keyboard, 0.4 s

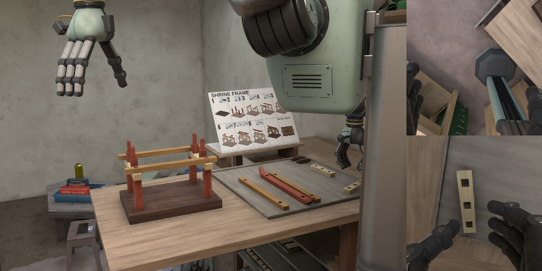R 540 458 1320, 1 100 -2, -67 2 75, 34, tips 0 -26 145, 23 25 147, 0 25 147, -23 25 147. L -219 77 771, 1 100 -1, 48 1 88, 126, tips 0 76 145, 23 -74 147, 0 -74 147, -23 -74 147. Base. Camera 559, -1 24 97, 100 3 0

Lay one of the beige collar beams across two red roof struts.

R> d5 r2 s6 L> d6 r2 s9 B -3 1 0.0
